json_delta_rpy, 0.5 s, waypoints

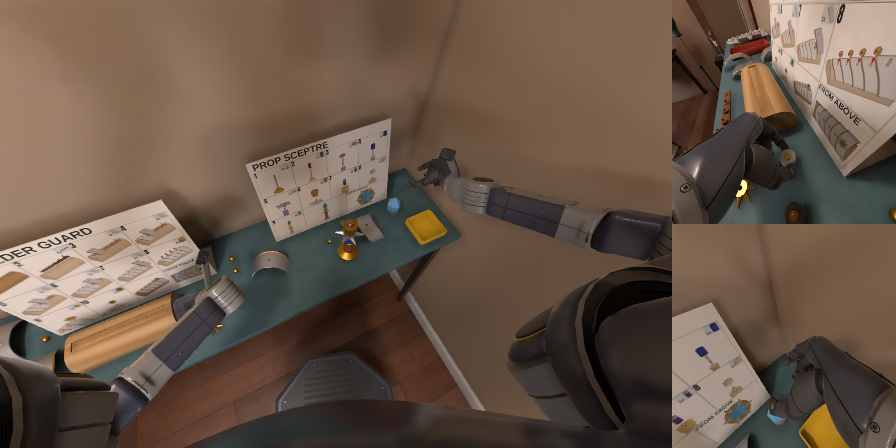R 600 -308 993, 46 54 -71, 76 -64 0, 36, tips 15 11 124, 15 82 125, 6 43 74, -10 40 66, -21 39 60. L 368 346 823, 40 12 -91, 29 -96 0, 11, tips 15 -27 124, 15 -63 125, 7 -44 66, -10 -41 58, -22 -40 53. Base. Camera 102 -9 1572, 53 -7 -85, -12 -99 0

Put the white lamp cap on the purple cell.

{"right": {"position": {"x": -0.2, "y": 0.0, "z": 0.1}, "thumb": {"thumb_x": 0.0, "thumb_y": 0.1, "thumb_z": 0.0}, "index": {"index_x": 0.4, "index_y": 0.3, "index_z": -0.1}, "middle": {"middle_x": 0.0, "middle_y": 0.1, "middle_z": -0.6}, "ring": {"ring_x": -0.1, "ring_y": 0.1, "ring_z": -0.8}, "little": {"little_x": 0.3, "little_y": -0.1, "little_z": 0.1}}, "left": {"position": {"x": 17.5, "y": -68.5, "z": 53.2}, "rotation": {"roll": 0.0, "pitch": 0.1, "yaw": -13.9}, "grip": 0.00, "thumb": {"thumb_x": 0.9, "thumb_y": -11.5, "thumb_z": -2.8}, "index": {"index_x": 0.9, "index_y": 10.3, "index_z": -2.9}, "middle": {"middle_x": 0.0, "middle_y": -1.0, "middle_z": -3.7}, "ring": {"ring_x": 0.0, "ring_y": -1.2, "ring_z": -1.4}, "little": {"little_x": 0.2, "little_y": -0.6, "little_z": -1.3}}, "base": {"forward": 0.1, "left": 0.0, "turn_left": 0.0}}
